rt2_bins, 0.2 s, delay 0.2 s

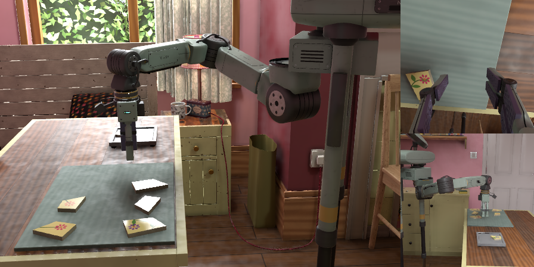R 654 137 838, 1 -1 -100, 49 -87 1, 69. Base. Camera 38 1240 1279, 33 -90 -30, -94 -34 -1

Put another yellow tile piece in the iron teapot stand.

0 105 165 127 128 128 129 108 128 128 128
